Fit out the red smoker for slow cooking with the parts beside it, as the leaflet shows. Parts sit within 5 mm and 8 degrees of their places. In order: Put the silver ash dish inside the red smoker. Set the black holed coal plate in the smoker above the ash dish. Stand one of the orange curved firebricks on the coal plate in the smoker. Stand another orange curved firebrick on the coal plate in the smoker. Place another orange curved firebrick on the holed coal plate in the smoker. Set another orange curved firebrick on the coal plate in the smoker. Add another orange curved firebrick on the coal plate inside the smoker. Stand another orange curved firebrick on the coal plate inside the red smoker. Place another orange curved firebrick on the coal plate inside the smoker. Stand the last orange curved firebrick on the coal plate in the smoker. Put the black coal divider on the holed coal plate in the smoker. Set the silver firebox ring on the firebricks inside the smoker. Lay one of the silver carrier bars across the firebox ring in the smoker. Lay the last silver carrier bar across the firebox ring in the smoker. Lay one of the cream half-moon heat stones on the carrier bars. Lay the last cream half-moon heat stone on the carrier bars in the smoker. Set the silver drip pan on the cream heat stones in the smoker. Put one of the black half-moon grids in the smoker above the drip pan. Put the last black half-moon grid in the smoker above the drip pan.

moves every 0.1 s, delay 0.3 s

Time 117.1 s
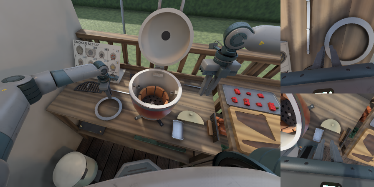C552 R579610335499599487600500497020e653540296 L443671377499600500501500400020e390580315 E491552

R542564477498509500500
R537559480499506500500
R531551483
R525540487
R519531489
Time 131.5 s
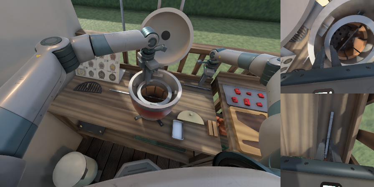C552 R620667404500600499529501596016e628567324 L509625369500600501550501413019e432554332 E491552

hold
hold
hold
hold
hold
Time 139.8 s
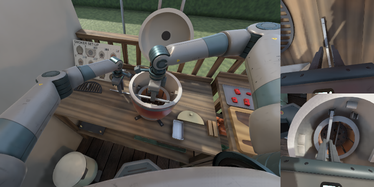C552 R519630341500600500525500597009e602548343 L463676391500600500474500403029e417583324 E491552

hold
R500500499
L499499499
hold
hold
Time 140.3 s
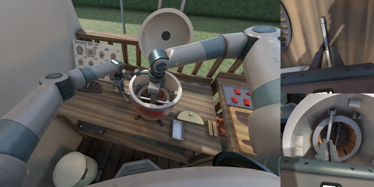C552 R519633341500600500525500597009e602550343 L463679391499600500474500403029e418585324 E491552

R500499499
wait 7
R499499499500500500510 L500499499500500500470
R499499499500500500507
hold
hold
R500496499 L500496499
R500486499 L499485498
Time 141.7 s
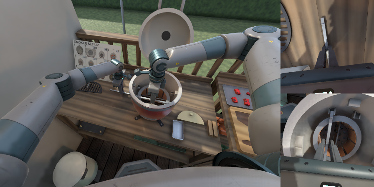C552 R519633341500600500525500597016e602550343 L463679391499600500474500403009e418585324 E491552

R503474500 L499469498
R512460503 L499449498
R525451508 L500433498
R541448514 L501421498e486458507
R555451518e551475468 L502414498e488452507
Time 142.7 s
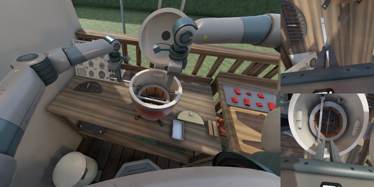C552 R540608348500600500525500597016e620537332 L464640391499600501474500403009e409566326 E491552

R576507528e535513462 L541431482e524463505
R572512535e525512471 L555448472e532472507
R568515541 L565463464500500500500e536480507
R563517547500500499500 L571478458e540487507
R558518549 L573488456
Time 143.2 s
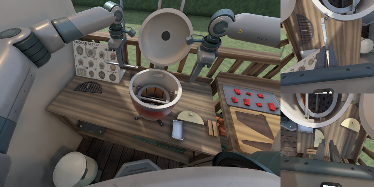C552 R573607359499600500525500597016e642540312 L475606388499600500474500403009e412546328 E491552

R549517546 L574498455
R541514540 L572508456
R531511532 L565523460
R524508525 L553536467
R517506519 L533548478e527529502
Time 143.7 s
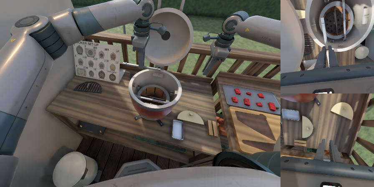C552 R598614378499600499525501597016e646544307 L505599370499600500474500403009e428540331 E491552

R512504514 L516551488e515529501
R506502509 L504547495
L500540498
L499529499
L499522499
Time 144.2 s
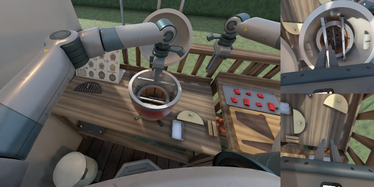C552 R608618388500600500525500597016e643546310 L523617360499600500474500403009e442549332 E491552

L499512499
R499498498
hold
hold
hold
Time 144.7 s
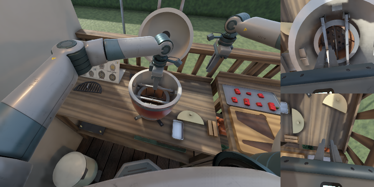C552 R608618389500600500525500597016e643546311 L523628360499600500474500403009e443557332 E491552

hold
L499500498500499500500
L499502498
L499506498
L499508499
L499509499
L499509499
hold
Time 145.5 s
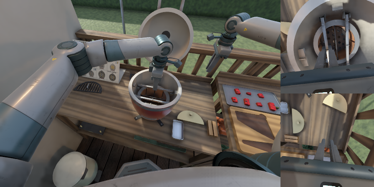C552 R608618389500600500525500597016e643546310 L523629360499600500475500403009e443558332 E491552

hold
hold
L499499498
hold
hold
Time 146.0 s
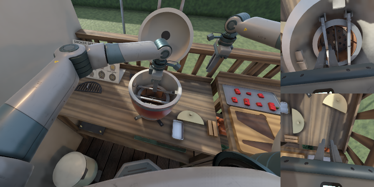C552 R608618389500600500525500597016e643546310 L523633360499600500475500403009e443560332 E491552

hold
R493509496501500501523 L499499499500500500510
R485522493501499503500 L499497499500500500507
R475538489502496506500 L499487499
R467548489502492510500e501518499 L498474499
R460555495502485513500e495521506 L489458501500500499500
R456558506501477515500e483525520 L478448505
R456557521501469512500 L461443509500499498500
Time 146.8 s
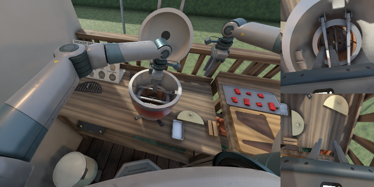C552 R604624387497600501524499597039e644549310 L523632360499600500475500403016e443560332 E491552

R458555534500465507500 L448446513499497497500
R459550542501462503500 L435457517499491496500
R457545545501463501500 L428471520499486496500e439487490
R456536540501467500500 L424485521499480496500
R457527533501472500500 L423494522499477496500
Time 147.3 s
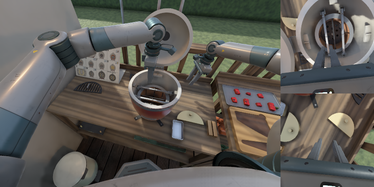C552 R587649392480598498489500599039e635560319 L512612363501600500476501403016e431549332 E491552

R461516523501479499500 L423502522500474496500
R466509516501485499500 L423508522500472496500
R472505510501491499500 L424513523501471496500e448512478
R478503507501494500500 L425517523501469496500e452512478
R487501504 L427522523502468497500
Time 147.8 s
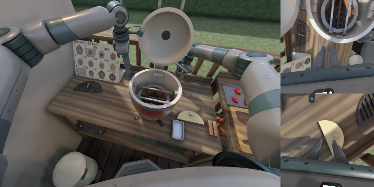C552 R570664408482598488445500584039e607571338 L481604372508600500504500400016e404546325 E491552

L429527523502467497500
L431532524502467497500
L433537523502467497500
L435543522503468498500
L438548521503468498500e482524483
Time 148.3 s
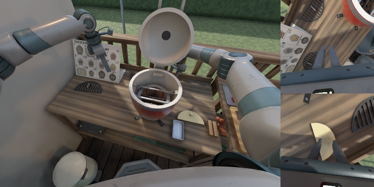C552 R562666412483598487438500578039e597573342 L450612383512599507548500412016e384552315 E491552

L441553520503469499500
R499499498 L445556520503470499500
L446558519502472500500
L449558518502475500500
L455553516501479501500
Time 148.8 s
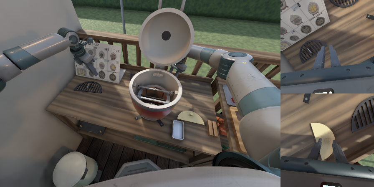C552 R562667412483598487438499578039e597574342 L423632393511598515583499445016e374563307 E491552

L462546513501483501500
L470536510501488501500
L477528508501491501500
L483522506501494500500
L488516504501496500500
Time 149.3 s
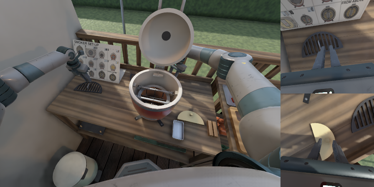C552 R562667412483598487438499578039e597574342 L401656400505598519597500478016e375575306 E491552

L492510502
hold
hold
hold
hold
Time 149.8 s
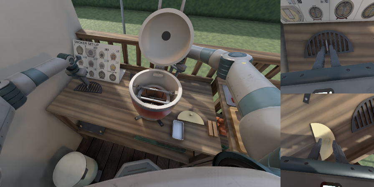C552 R562667412483598487438499578039e597574342 L394666403503598520599500487016e379580307 E491552

hold
hold
L502498499
hold
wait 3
R500505499500500499500
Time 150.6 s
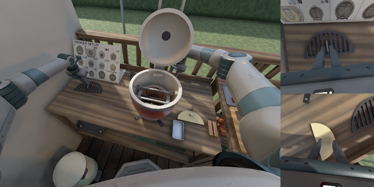C552 R562667412483598487438499578039e597574342 L394666404503598521599500487016e379580307 E491552

R499511498
R498516497
R497516497
R498514497
R498511497 L500499498
R499507497
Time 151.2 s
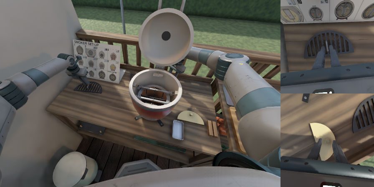C552 R561670411484598487438500578039e595576342 L394666404503598521599500487016e379580307 E491552

hold
hold
hold
R500499498500500500460
hold
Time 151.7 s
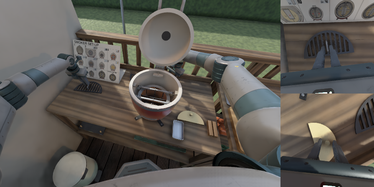C552 R561675411484598487438500578039e594579342 L394666403503598521599500487016e379580307 E491552

hold
hold
R500497498
R502488497
R506477493
R519466482
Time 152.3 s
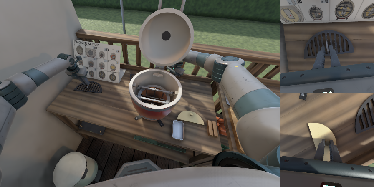C552 R561675411484598487438500578017e594579342 L394666403503598521599500487016e379580307 E491552

R533460468
R546458456e570469469
R551456449e571469462 Le505499505
R547452445e567468457
R539446443
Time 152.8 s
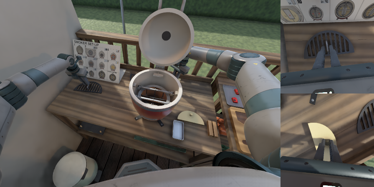C552 R568665404484598488438500578017e606572338 L394666403503598521599500487016e379580306 E491552

R525439443499499501500
R513433444499497500500
R500429448499496500500
R490427451499495500500
R479427454499495500500e512474484
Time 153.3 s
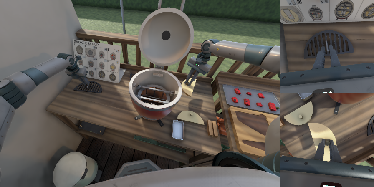C552 R584643382484598488438499578017e635558320 L394665404503598521599500487016e378579307 E491552

R471428457499494500500
R461431460499494500500
R451436463499494500500
R439447469499494500500
R428459476499493500500e465479539
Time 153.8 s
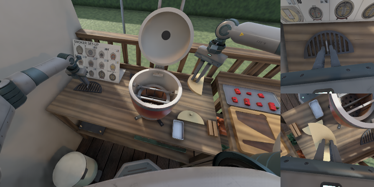C552 R578613362485598487432499573017e646547308 L394665404503598521599500487016e378579307 E491552

R420475485499493500500e453479548
R415488492499494500500
R413500498500495501500
R413509501500495501500
R416518503e431504546
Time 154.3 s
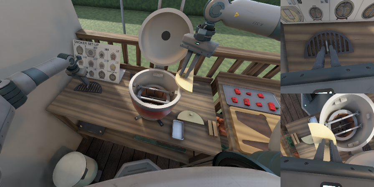C552 R551596352487598485426500567017e636538319 L394666404503598521599500487016e379579307 E491552

R422527503500497501500e432508540
R439536503
R459542501
R479542500
R493537500
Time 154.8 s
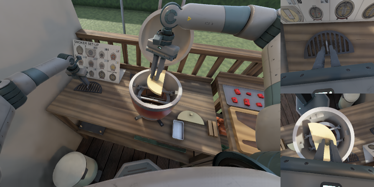C552 R516603353487598483422501562017e609537339 L394666404503598521599500487016e379579307 E491552

R499530500
R501522500
R500513499
hold
hold
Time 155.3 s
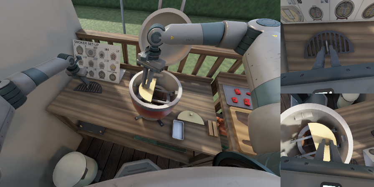C552 R508619353487598484422500562017e599546344 L394666403503598521599500487016e379579307 E491552

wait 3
R501499499
hold
hold
R502500500
R503502500499501500500
R502506500
R501508500
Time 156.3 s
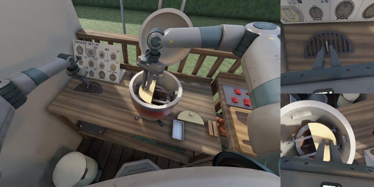C552 R508622353487598484422500562017e599548344 L394666404503598521599500487016e379579307 E491552

R501510499
R500509499
R500506499
R500502499
hold
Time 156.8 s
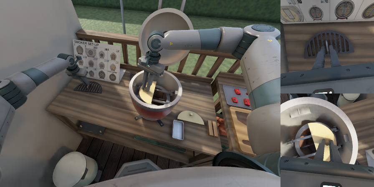C552 R509625354487598483422500563017e600550344 L394666404503598521599500487016e379579307 E491552

hold
R500499499
hold
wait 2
R500499499500500500510
R501499499500500500508
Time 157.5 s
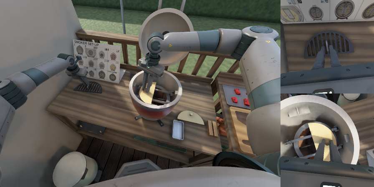C552 R509626354487598483422500563017e600551344 L394666404503598521599500487016e379579307 E491552

hold
hold
hold
R500490499
R501478499
R511463498501500500500
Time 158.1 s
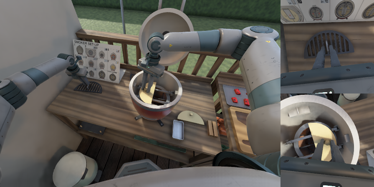C552 R509626354487598483422500563025e600551344 L394666404503598521599500487016e379579307 E491552

R526455496
R546454493502500499500
R563458491502500498500e552479471
R574468489503501498500e559484463 L501498499
R580477489503502497500e561488457
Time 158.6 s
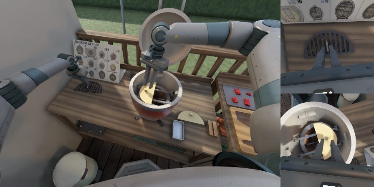C552 R514614353487598484422500563025e603546343 L394666403503598521599500487016e379579307 E491552

R583488488503507497500
R584498489503513496500
R580513489503519496500
R575527488503522495500
R565544488502525495500
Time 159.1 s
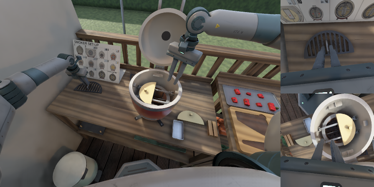C552 R545604349489599489425499566025e628539326 L394666404503598521599500487016e379579307 E491552

R555557488502527495500
R543567488502528495500e522522468
R535572489502528495500e514519477
R528575489502527495500
R524575490502526496500
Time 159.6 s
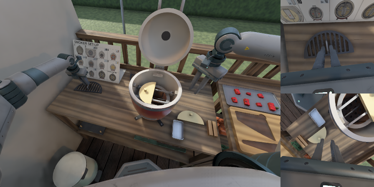C552 R574620345492600496453500588025e649547303 L393666404503598521599500487016e379579308 E491552

R520570491501523496500
R515562493501518497500
R510550494501513498500
R506539496501509499500
R504529497501507499500
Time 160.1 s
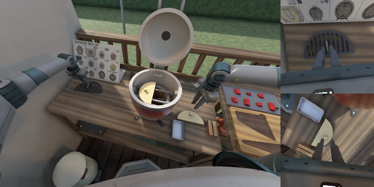C552 R586651341498600500489500599025e654556296 L394666404503598521599500487016e379579308 E491552

R502522498
R500514499500502500500
R500507500500501500500
hold
hold
